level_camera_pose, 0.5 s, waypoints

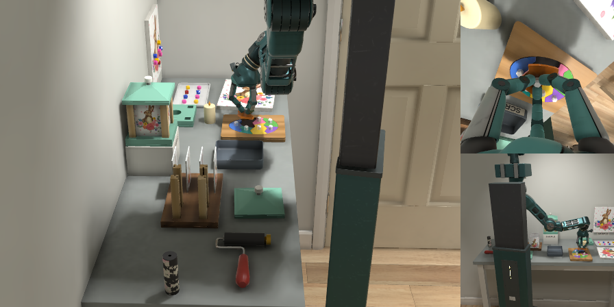R 44 902 1957, -1 100 0, 100 1 -3, 9, tips 0 -13 151, 10 6 151, -12 7 151. Base. Camera 974, -1 48 88, 100 1 0
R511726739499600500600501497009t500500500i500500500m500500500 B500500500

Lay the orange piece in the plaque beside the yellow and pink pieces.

R512729741500600500600500495001t500510495i485493491m512494493
